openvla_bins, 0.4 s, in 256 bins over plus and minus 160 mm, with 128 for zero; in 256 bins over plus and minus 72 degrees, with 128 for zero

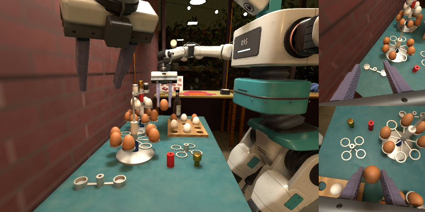R 23 -4 801, -1 98 -22, -100 0 5, 43. L -123 -50 348, -37 57 73, 85 -12 52, 59. Base. Camera 339, -1 -98 -21

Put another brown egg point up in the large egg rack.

74 142 81 128 145 132 81 128 128 128 128 128 128 118 128 128 128
